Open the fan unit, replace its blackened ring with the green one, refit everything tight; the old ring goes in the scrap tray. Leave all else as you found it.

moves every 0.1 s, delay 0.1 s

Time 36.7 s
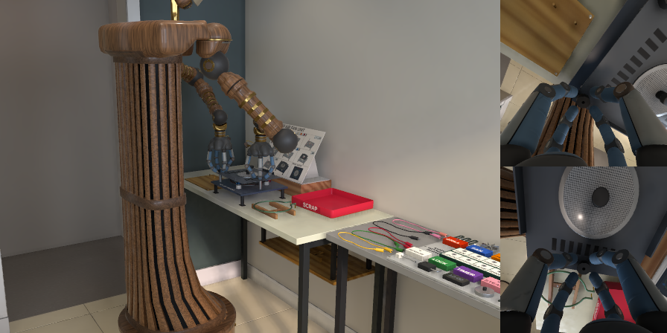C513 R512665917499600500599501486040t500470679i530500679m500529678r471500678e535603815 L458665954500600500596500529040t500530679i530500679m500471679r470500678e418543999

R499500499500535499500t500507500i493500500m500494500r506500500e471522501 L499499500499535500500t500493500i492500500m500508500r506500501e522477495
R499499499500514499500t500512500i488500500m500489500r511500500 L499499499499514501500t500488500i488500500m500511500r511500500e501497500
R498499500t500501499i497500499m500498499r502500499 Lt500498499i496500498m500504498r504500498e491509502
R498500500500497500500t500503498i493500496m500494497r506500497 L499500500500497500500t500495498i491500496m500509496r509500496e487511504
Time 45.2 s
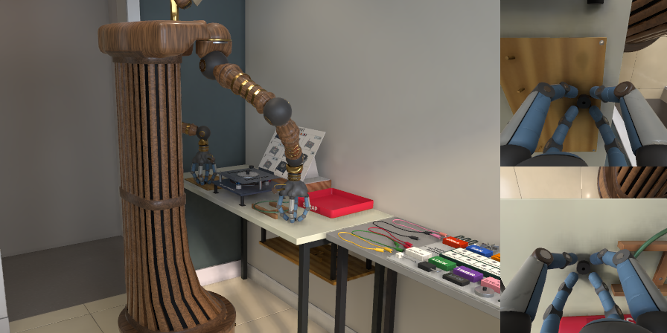C513 R549694834499600500522500598040t500470678i530501679m500529678r470500678e525563753 L432692995499600500478499402041t500530678i530501678m500470678r470500678e333591999

Lt500501500
Ri501500500
Lr499500500
hold
R499498499t500502500i497500500m500498500r502500500 L499498500
R499487499500502500500i497500499m500498499 L499487500
R499474500500505500500t500505498i493500497m500493497r506500497 L499474500
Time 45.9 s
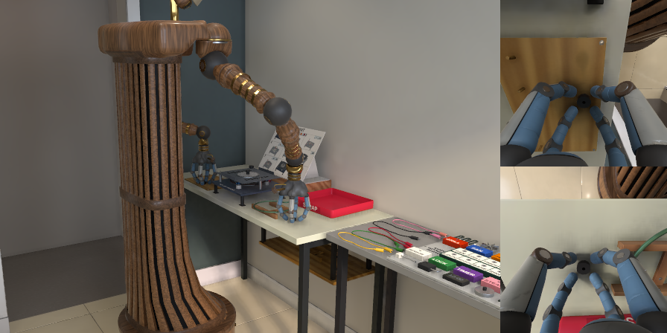C513 R549694834499600500522500598042t500469679i530500679m500531678r470500678e525563753 L432691995499600499478499402044t500532679i531500679m500469679r468500679e333591999

R499462500500508500500t500503500i498500500m500498500r502500500 L499462499
R498454500500511500500t500503499i496500499m500497499r503500499 L499454499
R498449501500514500500t500499501i502500502m500502502r498500502 L504450499
R495449505500515500500t500501500i499500500m500499500r501500500 L512451498500500500500e509490515
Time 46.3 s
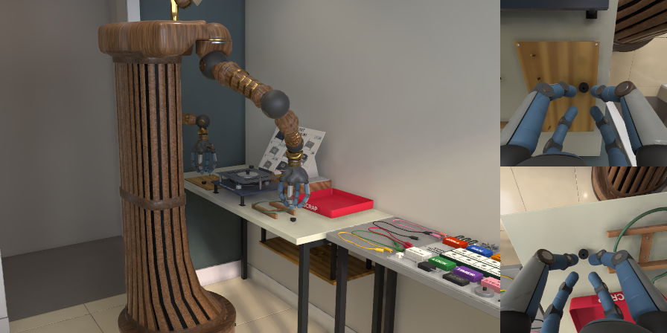C513 R549675834500600500536500593035t500473678i526500678m500527677r473500677e523555748 L432673995500600500478500402044t500532679i531500679m500469679r468500679e330586999

R487457514500515500500t500504499i494500498m500494498r506500498 L526462495e527500519
R477466524499516500500t500501500i499500500m500499500r501500500 L540475493
R470480533499517501500t500498501i502500501m500501501r499500501 L549488491
R466492538500518501500 L552496491
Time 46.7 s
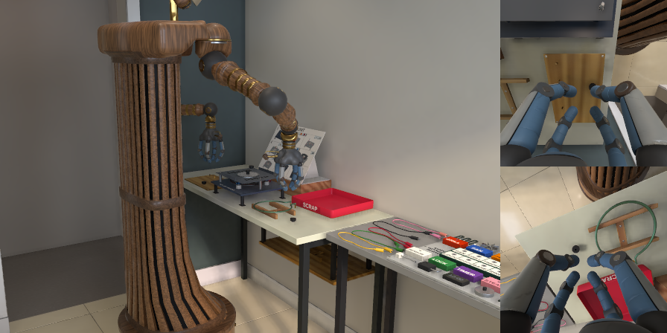C513 R542658842500600500558500582031t500475678i524500677m500525677r475500677e521552745 L446658992500600500478500402044t500532679i531500679m500469679r468500679e341586999

R463499539500518500500t500498501i503500501 L552500490
R463500539500518500500m500501501 L549500490501502499500e554511508
R463499539500519500500 L534499492501514499500e540496513
R463499539500519500500 L520499495500527499500e526484517
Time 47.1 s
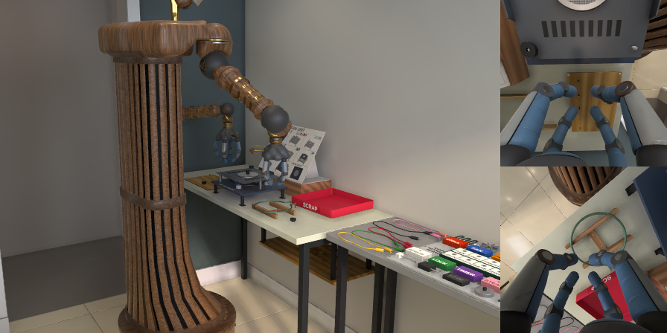C513 R527657860499600500578501562036t500472679i527500679m500527679r473500678e523570755 L468658988499600500474500403044t500532679i531500679m500469679r468500679e366593999

R462499539500519500500e501545539 L513500498500535498500e519478520
R462500539500519500500e511535544 L511500498500539499500e519475521
R463500539500518500500e509534547 L511499498500542499500e521472521
R464500539500518500500e498539548 L512499498499545499500e522471520
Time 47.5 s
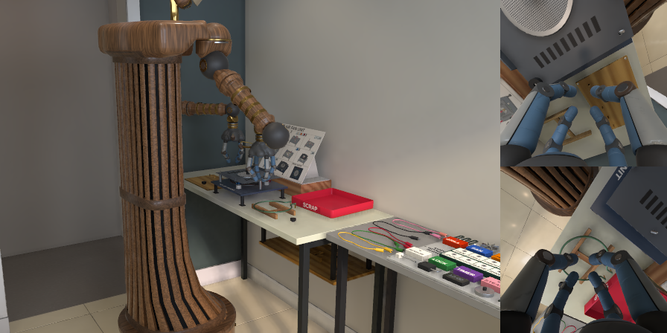C513 R511657878500600500593500536036t500472679i527500679m500528679r473500678e525589772 L475658986499600500427500432044t500532679i531500679m500469679r468500679e377584999

R464500539501518500500e501533550 L512499497499547500500e524471518
R464499538501517500500e497531551 L512499497500548500500e526470516
R464499538500517500500e483536551 L512499497500550499500e526469514
R464500538500516500500e472538550 L511499497499552500500e526469512
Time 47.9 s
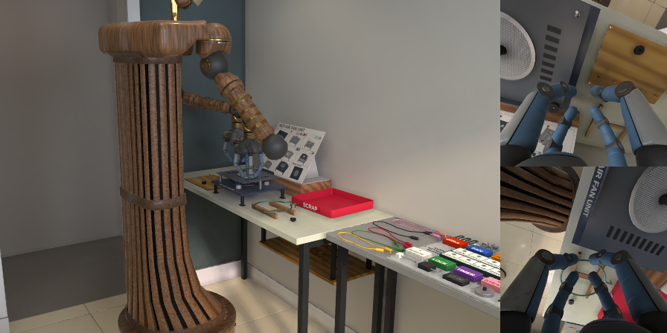C513 R496657896499600500600501509036t500472679i527500679m500528679r473500678e525605795 L481658985500600500400500499044t500532679i531500679m500469679r468500679e388571999

R464500537501515500500e468535548 L511499498500552500500e527471510
R465500535501513499500 L511499497500551500500e527472508
R471501530501512499500e479519539 L511499497500551500500e526473506
R477504523501511500500e494507531 L511499497499550500500e525475504
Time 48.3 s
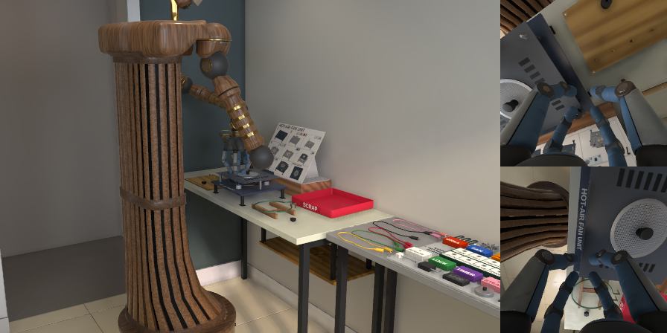C513 R480657913499600500599501487036t500472679i527500679m500528679r473500678e511620817 L486658984500600500430499572044t500532679i531500679m500469679r468500679e400557999

R487504513501507500500e502501519 L512499497499549500500e524476502
R496501504e503499507 L511499496500549499500e524477501
Re502499500 L511498496500549499500
L511498496500548500500
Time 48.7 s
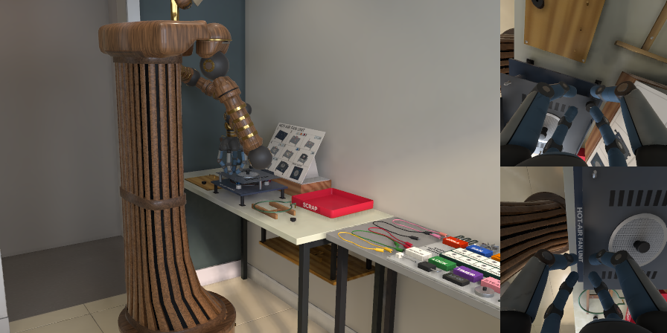C513 R476659918500600500598500478036t500472679i527500679m500528679r473500678e510622826 L491659983500600500500500600044t500532679i531500679m500469679r468500679e411546999

R500499498500500500500 L511499497500548500500
L510499498500547500500
L508499498500546500500e520483496
L508499497500546499500e518483496
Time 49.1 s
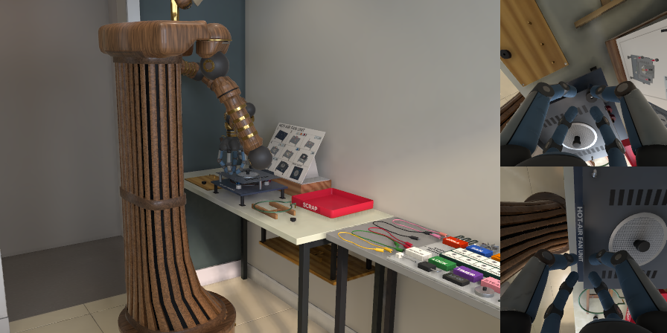C513 R476658918500600500598500478036t500472679i527500679m500528679r473500678e510622826 L496658982499600500568500574044t500532679i531500679m500469679r468500679e421538999

L508499498500545499500e517487495
L506499498500543500500e516488495
R499500499 L505499498500540500500e513489496
L504499498500537500500e511493496
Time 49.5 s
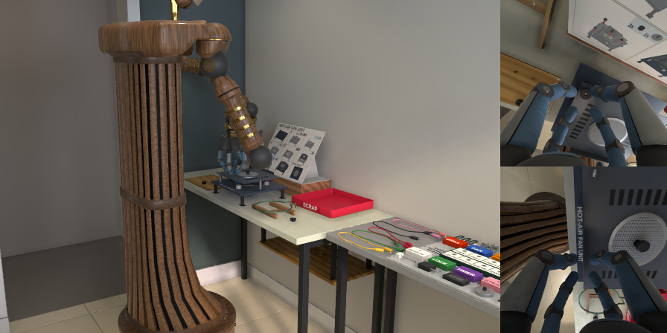C513 R476658918500600500598500478036t500472679i527500679m500528679r473500678e510622826 L499658982500600500598500521044t500532679i531500679m500469679r468500679e429531999

L503499498500530500500e510493496
L501499499500516500500
hold
hold
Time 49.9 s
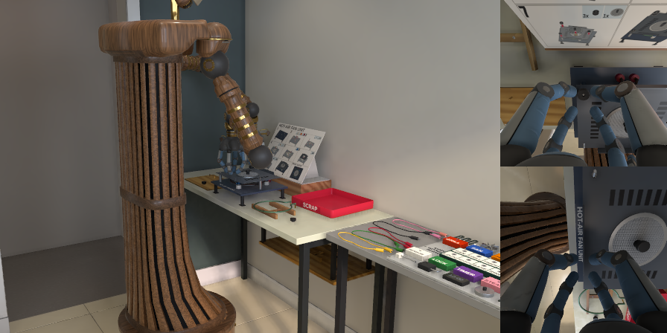C513 R476659918500600500598500478036t500472679i527500679m500528679r473500678e510622826 L501658981500600500598500478044t500532679i531500679m500469679r468500679e432527999

L499499499500500499500
hold
hold
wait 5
L499506499
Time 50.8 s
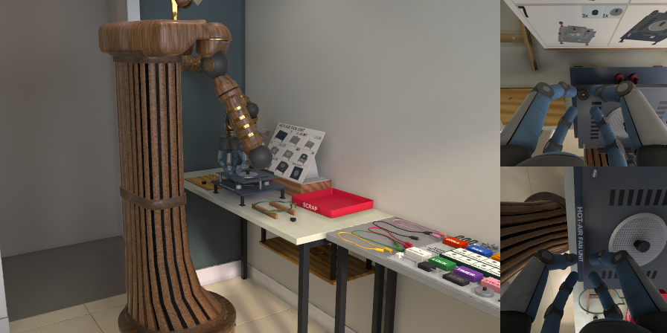C513 R476659918500600500598500478036t500472679i527500679m500528679r473500678e510622826 L501658981500600500598500478044t500532679i531500679m500469679r468500679e432527999

L499513499
L499514499
L499511499
L499507499
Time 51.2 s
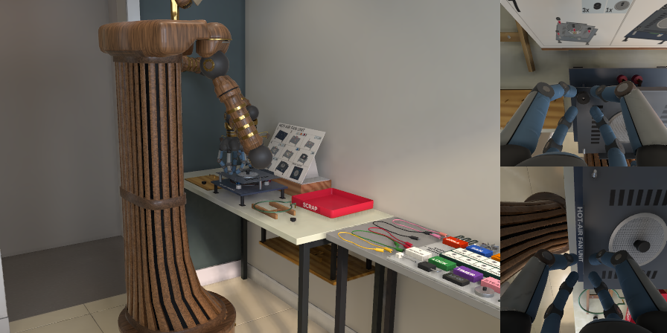C513 R476659918500600500598500478036t500472679i527500679m500528679r473500678e510622826 L500662981500600500598500478044t500532679i531500679m500469679r468500679e432531999

L499503499
L499502499
hold
L500500500
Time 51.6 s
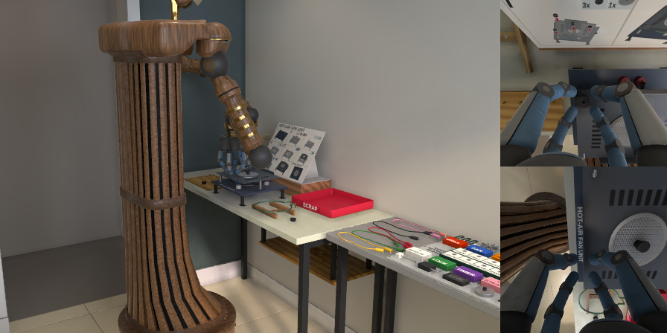C513 R476658918500600500598500478036t500472679i527500679m500528679r473500678e510622826 L500665981500600500598500478044t500532679i531500679m500469679r468500679e433533999

Lt500498500i497500500m500503500r502500500
Lt500495500i495500500m500505500r504500500
Lr504500500
Lt500495500i495500500m500505500r504500500
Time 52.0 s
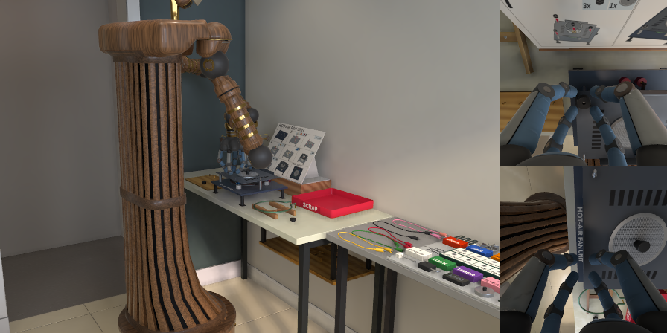C513 R476659918500600500598500478036t500472679i527500679m500528679r473500678e510622826 L501666982500600500598500478040t500530679i529500679m500471679r470500679e433533999

Lt500495500i495500500m500505500r505500500
Lt500495500i495500500m500505500
Lt500495500i495500500m500505500r505500500
Lt500495500i495500500m500506500r505500500
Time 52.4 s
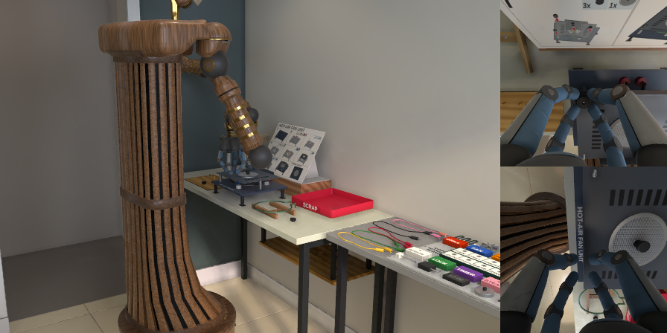C513 R476659918500600500598500478036t500472679i527500679m500528679r473500678e510622826 L501666982500600500598500478029t500524679i524500679m500475679r474500679e433533999

Lt500501500i494500500m500501500r502500500
L499500499t500496498i494500497m500507496r506500497
Lt500487492i481500489m500520488r519500489
Lt500478487i471500480m500531480r530500481
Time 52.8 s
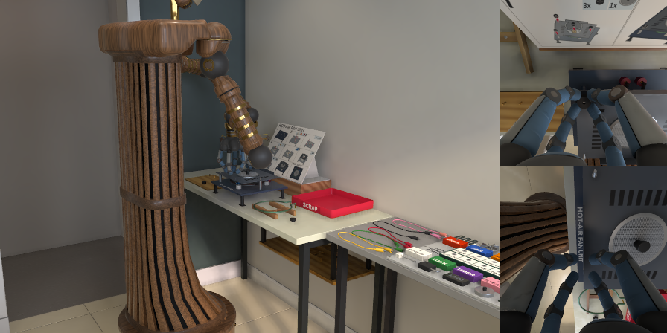C513 R476659918500600500598500478036t500472679i527500679m500528679r473500678e510622826 L500666982500600500598500478024t500522679i520500680m500478679r477500679e433533999

Lt500483490i476500485m500525485r524499486
Lt500484491i477500486
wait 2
L499499498500479501500
L499499498500458501500e495512501
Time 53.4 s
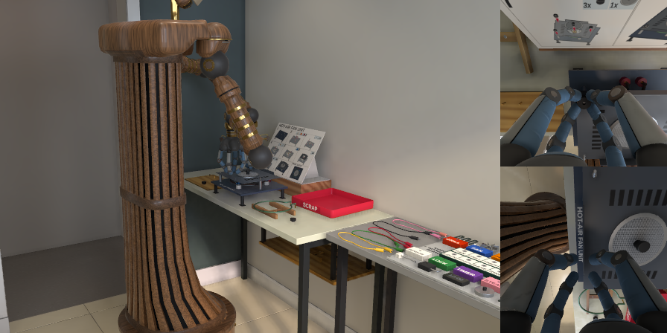C513 R476658918500600500598500478036t500472679i527500679m500528679r473500678e510622826 L500666982500600500598500483022t500520678i519500678m500479679r478500678e433533999

L499498498500451500500t500482490i474499484m498527484r527500484
L499498499500451500500t500480488i471498480m497531480r529501481
L500499499500451500500t500478487i468497478m496533478r532501479
L500499499501451500500e491518500
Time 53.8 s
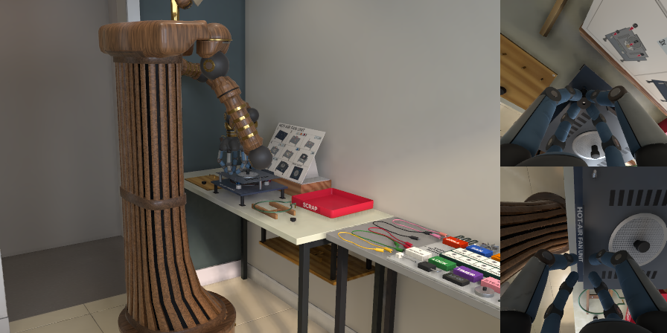C513 R476658918500600500598500478036t500472679i527500679m500528679r473500678e510622826 L500666982499600499584501554021t500519678i519501678m502479678r479499678e428540999

L500498498501452500500r532502479
L500498499500452500500
L500498499500451499500e488520499
L500498499501451499500
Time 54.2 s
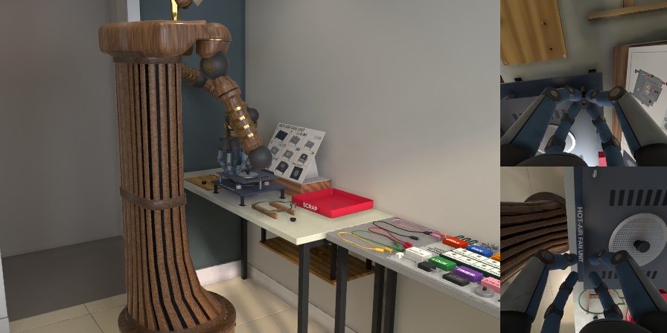C513 R476659918500600500598500478036t500472679i527500679m500528679r473500678e510622826 L500666982500600499524501597021t500519678i519501678m502479678r479499678e422548999

L501499499500451500500i468497478m495533478
L501498499500451500500e490522496
L501498499500452500500
L501499500500452500500
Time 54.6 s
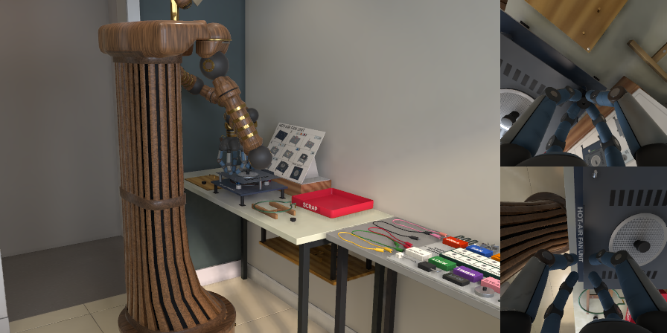C513 R476658918500600500598500478036t500472679i527500679m500528679r473500678e510622826 L500666981500600500450500587021t500519678i519501678m502479678r479499678e417558999

L501498500501451500500m494533478e489524493
L500498500501450500500
L501499500501450500500e489524491
L501498500501449500500
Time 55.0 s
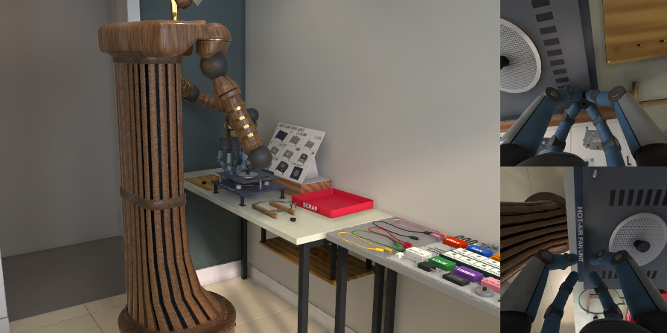C513 R476658918500600500598500478036t500472679i527500679m500528679r473500678e510622826 L500666981500600500404500528021t500519678i519501678m501479678r479500678e411569999

L500498500501449499500e489527488
L500498501501449499500i468496477m494533478r531503479
L500498501500449500500e491528484
L500498501500448500500
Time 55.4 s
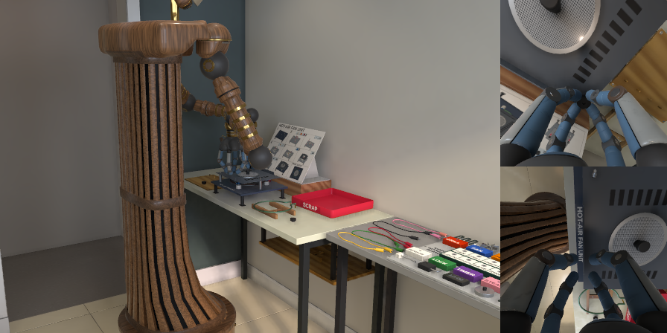C513 R476659918500600500598500478036t500472679i527500679m500528679r473500678e510622826 L500666981500600500413500451021t500520678i519500678m501479678r479500678e406582999

L499499500501448500500e492529480
L499499500501447500500
L499498500501446500500e494530475
L499498500501455500500
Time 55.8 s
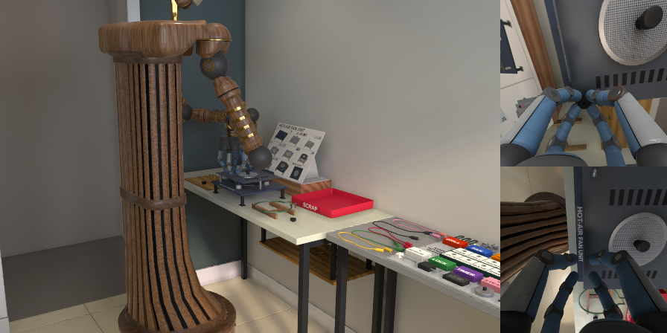C513 R476659918500600500598500478036t500472679i527500679m500528679r473500678e510622826 L501666981500600500476499403021t500520678i519500678m500480678r479501678e401595999

L499499500501477500500
hold
hold
Lt500481489i473497483m497528483r528500483
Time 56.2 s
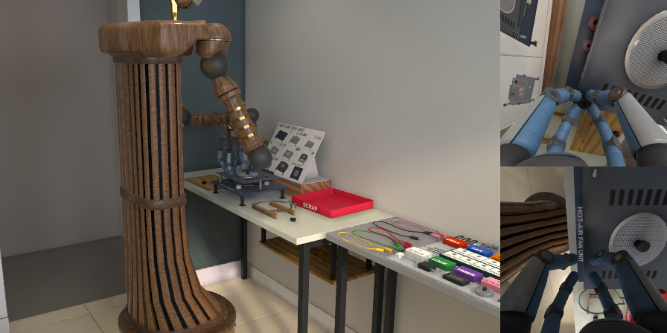C513 R476658918500600500598500478036t500472679i527500679m500528679r473500678e510622826 L501666981500600500508500400021t500520678i519500678m500480678r478501678e400602999

L498498500500502500500t500492496i488499494m498513494r512500494
L498498500500503500500t500501500i501500500m499500500r500501500
L498499500500507500500t500501500m500499500r499500500
L498499499500525500500t500501499i501499499m500498499r499500499e504483515
L499499499500545500500t500501499i501499499m500498499r498500499
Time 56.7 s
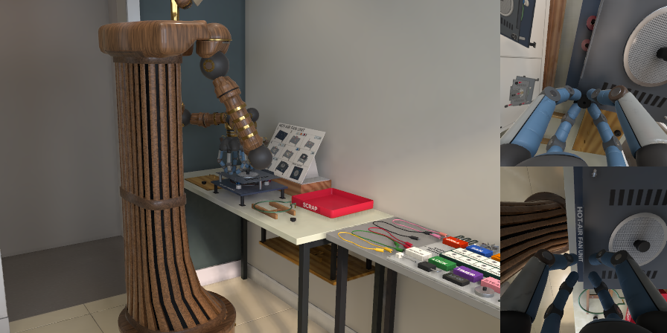C513 R476659918500600500598500478036t500472679i527500679m500528679r473500678e510622826 L501665981500600500503500400025t500522679i521501679m500478679r476502679e400601999

L499499499500553500500t500503499i503500499m500496499r496500499e509468527
L499500499500555500500t500507500i508501500m500493501r494499501
L499499499500555500500m500494501e511467522
L500499499499554500500
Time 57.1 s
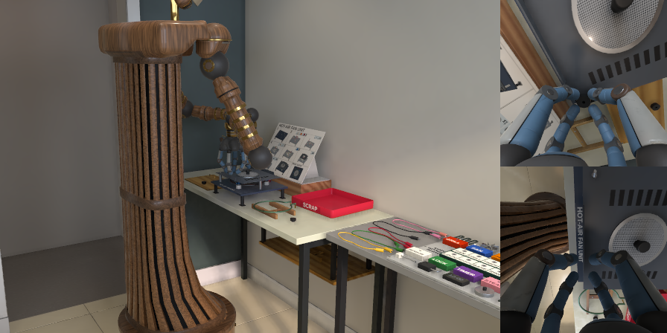C513 R476659918500600500598500478036t500472679i527500679m500528679r473500678e510622826 L500666982500600501434501425032t500526678i525500678m500474678r473501678e403589999

L500499499499552500500t500501500e513469517
L499499499500551500500
L499498499500551500500
L499499499500550500500e514471511
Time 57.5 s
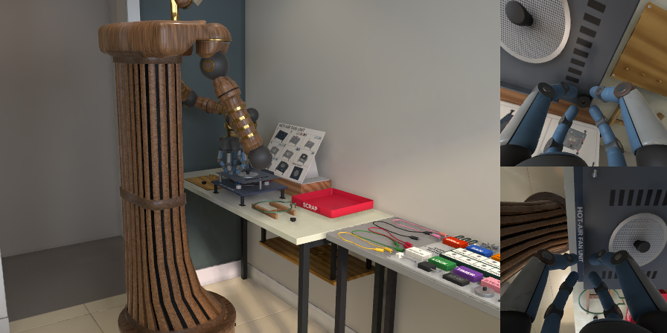C513 R476659918500600500598500478036t500472679i527500679m500528679r473500678e510622826 L500666982500600501400500497040t500530678i530500679m500471679r471501679e408575999

L500499499500550500500
L500499499500550501500
L499499499500550501500
L499499499499549500500e513476505
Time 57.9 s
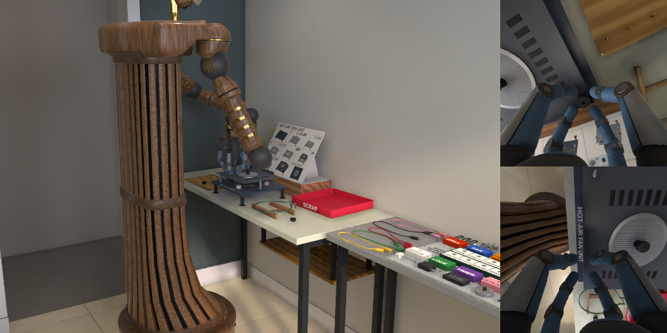C513 R476659918500600500598500478036t500472679i527500679m500528679r473500678e510622826 L501666981500600500427500569040t500530678i530500679m500470679r471501679e414563999

L500498499499548500500
L499498499500548500500
L499499499500548500500e513479502
L500499499500548500500
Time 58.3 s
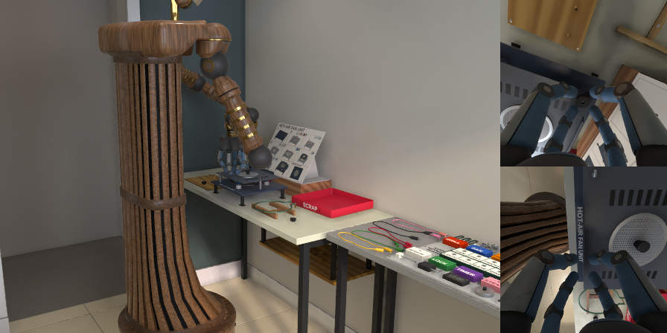C513 R476659918500600500598500478036t500472679i527500679m500528679r473500678e510622826 L500665982500600500495500600040t500530678i530500679m500470679r471501679e420552999

L499499499500548500500e514480500
L500499499500548500500
L499499499500548500500
L499499499500548500500e513483498
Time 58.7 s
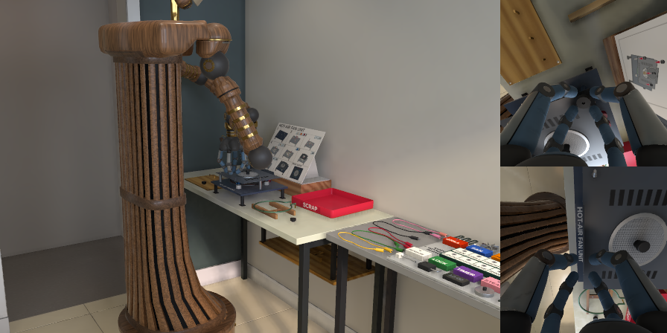C513 R476659918500600500598500478036t500472679i527500679m500528679r473500678e510622826 L501666982500600500564500577040t500530678i530500679m500470679r471501679e426543999

L500499499500548500500
L499499499500548500500e513483497
L499499499500549500500
L499499500500538500500t500495500i495500500m500506500r505499500
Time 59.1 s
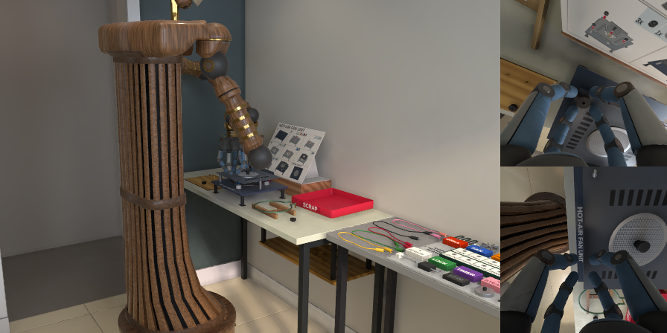C513 R476659918500600500598500478036t500472679i527500679m500528679r473500678e510622826 L500666981500600500599500512040t500530678i530500679m500470679r471501679e431535999

L500499499500518500500t500490500i489500500m500512500r511499500
Lt500489500i489500500r511500500
L499499499500499500500t500498499i496500498m500505498r504500498
L499499499500487500500t500496497i493500495m500509494r509500494
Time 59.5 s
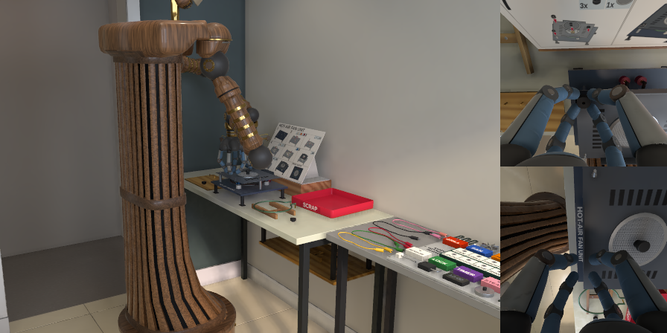C513 R476659918500600500598500478036t500472679i527500679m500528679r473500678e510622826 L501665981500600500597500476024t500522679i522500679m500478680r477500680e434532999

L499500499500467500500t500492494i488500492m500515490r515500491e493511502
L500499499500455500500t500492496i490499495m499512493r512500494
L500498499500452500500t500492496i490499495m499513493r513500493e490516502
L500498500500451499500t500492496i488500494m499514492r514500493
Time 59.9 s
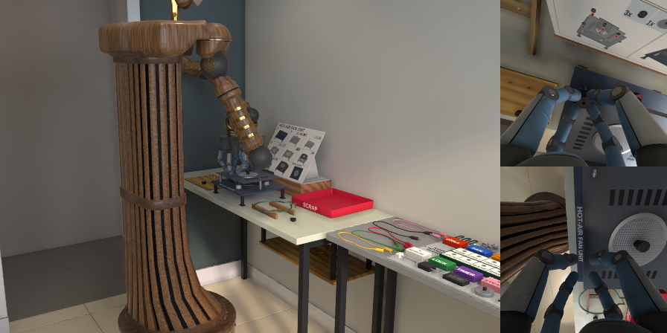C513 R476659918500600500598500478036t500472679i527500679m500528679r473500678e510622826 L500666981499600500598501519022t500521677i521500677m500479678r479500678e431537999

L500498499500451499500t500491496i487500494m499515492r515500492e489518501
L500498499500451500500
L500498499500451500500
L500498499501452500500t500492495e490519499
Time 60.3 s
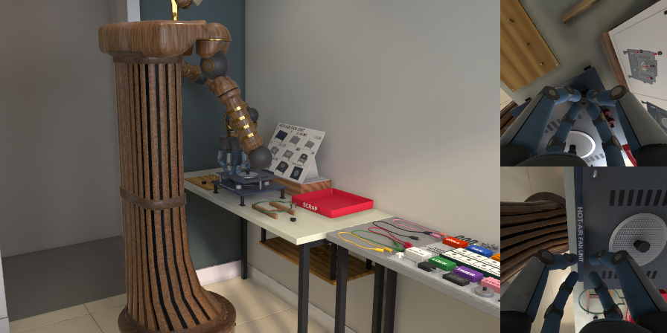C513 R476658918500600500598500478036t500472679i527500679m500528679r473500678e510622826 L500666981500600499558501582022t500520677i520500677m500479678r479500678e425544999

L500498499501452500500
L500498499500451500500e490519498
L500498499500451500500
L500498500500452500500
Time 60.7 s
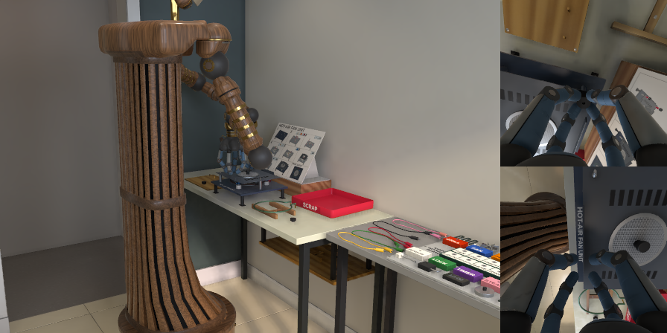C513 R476659918500600500598500478036t500472679i527500679m500528679r473500678e510622826 L500666981500600500486500599022t500520677i520500677m500479678r479500678e419553999

L500498500500451500500e489522495
L500498499501451500500
L500498499501451500500
L500498500500450500500e489525492
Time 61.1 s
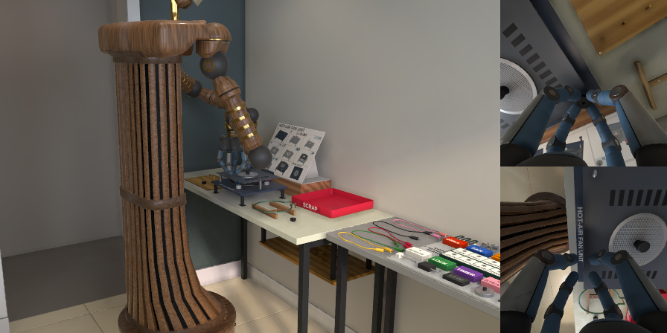C513 R476658918500600500598500478036t500472679i527500679m500528679r473500678e510622826 L500666981500600500422500562022t500521677i520500677m500480678r479500678e414564999

L500498500500450500500
L500498500501450500500
L499498500501449500500e490526487
L499498499501449500500t500490495i487500493r514498492
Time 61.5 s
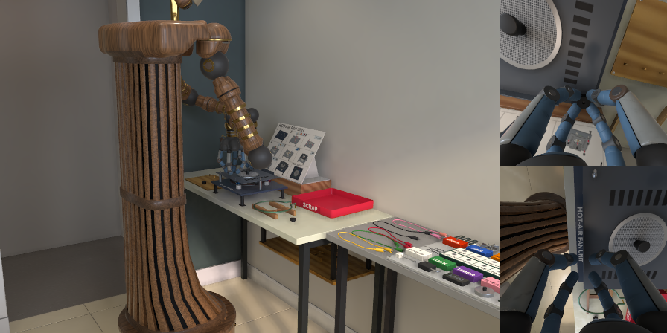C513 R476658918500600500598500478036t500472679i527500679m500528679r473500678e510622826 L500666981500600499401500489022t500521677i520501677m500480678r479501678e408576999

L499498499501449500500e492528484
L499498499501448500500
L500498499501447500500e493530479
L500498499501447500500
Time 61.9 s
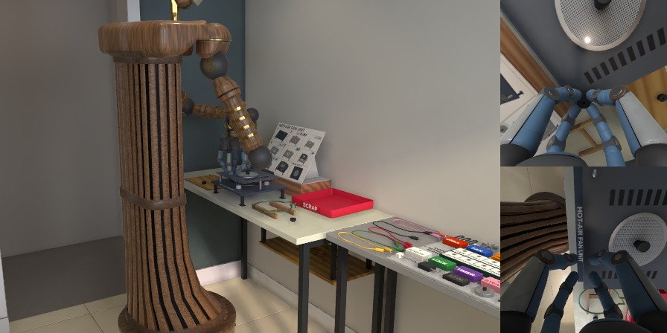C513 R476659918500600500598500478036t500472679i527500679m500528679r473500678e510622826 L500666981500600500439500421022t500521677i520501677m500480678r479500678e403589999

L499498499501448500500e495528476
L499498499500465500500
L499498499500487500500
hold
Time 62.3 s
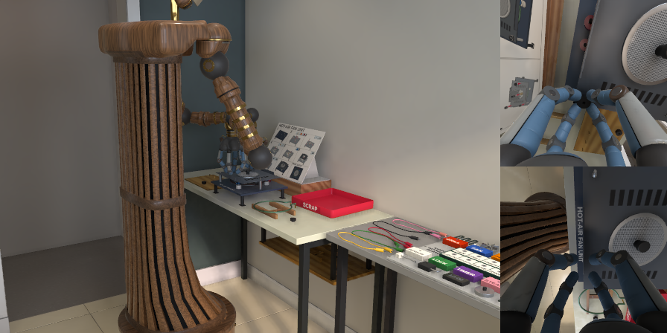C513 R476658918500600500598500478036t500472679i527500679m500528679r473500678e510622826 L500666981500600499506499400022t500521677i520501677m500480678r479500678e400601999

Lt500493497i492500496m499510495r510499495
Lt500495497i494500497m499508496r508499496
L499498499501501500500t500498499i497500499m499503499r503499499
L499498499501502500500t500500499i500500499m500500499r500500499
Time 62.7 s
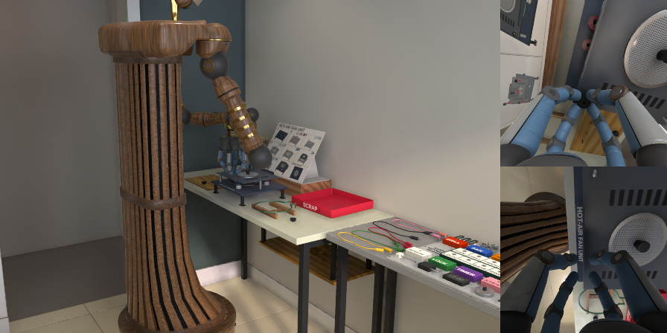C513 R476659918500600500598500478036t500472679i527500679m500528679r473500678e510622826 L500665981500600500508500400022t500521678i521501677m500480678r479500678e400601999

L500498499500503500500t500501500i501500500m500499500r499500500
L500499499500504500500t500502499i501500499m500499499r499500499
L499499500500520500500t500502500i502500500m500498500r498500500
L499499499500541500500t500504500i505500500m500495500r495500500e506475522
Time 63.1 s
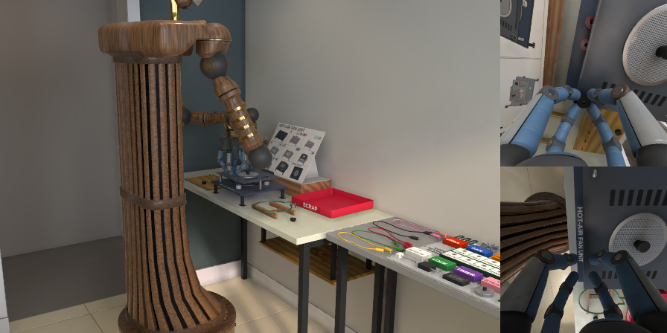C513 R476659918500600500598500478036t500472679i527500679m500528679r473500678e510622826 L500665981500600500499500400026t500523677i522500677m500478678r477500678e400600999

L499499499500551500500t500505501i506500501m500493501r494500501
L500499499500553500500i505500501e510468524
L500499499499552500500t500503501i504500501
L499499499499551500500e511469518
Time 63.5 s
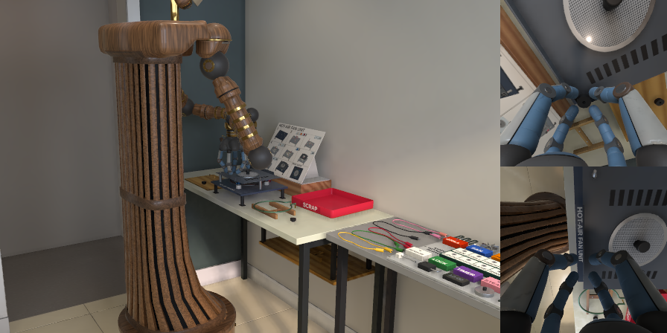C513 R476659918500600500598500478036t500472679i527500679m500528679r473500678e510622826 L501665981500600501429501430037t500528678i528500678m500472679r472500679e404588999

L499499499499550500500m500499500
L499499499500550500500
L499499499500551500500e514472512
L500498499500551500500r499500500
